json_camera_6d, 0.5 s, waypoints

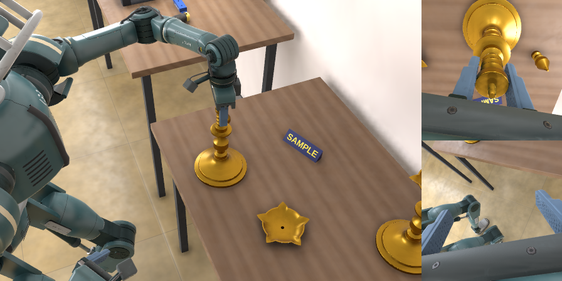R -146 242 812, 26 -4 97, 82 53 -20, 110. L 29 -64 1194, 1 69 73, -16 -72 68, 33. Base. Camera 1032, 0 -69 -73
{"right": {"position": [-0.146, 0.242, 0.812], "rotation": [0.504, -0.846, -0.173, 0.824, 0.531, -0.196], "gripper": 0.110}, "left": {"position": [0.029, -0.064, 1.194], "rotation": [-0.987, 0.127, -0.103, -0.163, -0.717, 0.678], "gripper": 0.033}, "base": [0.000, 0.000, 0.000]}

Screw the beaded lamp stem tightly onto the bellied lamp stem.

{"right": {"position": [-0.146, 0.242, 0.811], "rotation": [0.504, -0.846, -0.173, 0.824, 0.531, -0.196], "gripper": 0.110}, "left": {"position": [0.029, -0.064, 1.194], "rotation": [-0.989, 0.111, -0.094, -0.145, -0.725, 0.674], "gripper": 0.044}, "base": [0.000, 0.000, 0.000]}
